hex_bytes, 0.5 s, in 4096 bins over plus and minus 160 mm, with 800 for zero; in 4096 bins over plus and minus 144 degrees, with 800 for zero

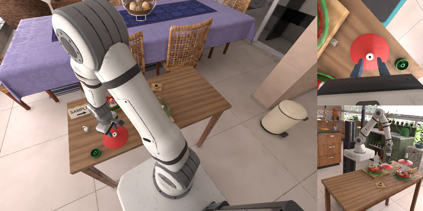R -250 670 346, -1 100 0, -30 0 -95, 38. Base. Head -31 52. Camera 740, 0 79 62, 100 0 0

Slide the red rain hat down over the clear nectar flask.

7F77F39AB800800800A6B800800800800800
